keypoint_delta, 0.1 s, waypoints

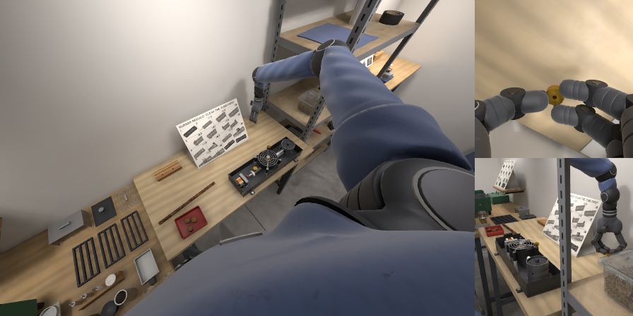R 131 826 932, -4 100 2, -38 1 -92, 6, tips 0 -17 158, 15 15 160, -15 8 159. Base. Head -24 55. Camera 1723, 0 82 57, 100 0 0

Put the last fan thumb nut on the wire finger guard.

R506479453485500488513500497t500506497i500493496m500498499 B500500500 E496498
